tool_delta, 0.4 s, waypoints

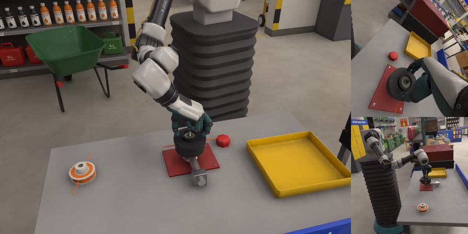R 25 524 689, 0 100 0, 100 0 5, 62, tips 15 8 125, 24 85 126, 6 85 125, -10 40 66, -22 39 59. Base. Camera 638, -2 56 83, 100 3 0

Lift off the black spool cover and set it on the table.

R502500513500500500499t500500500i500500500m500500500r500500500l500500500 B500500500
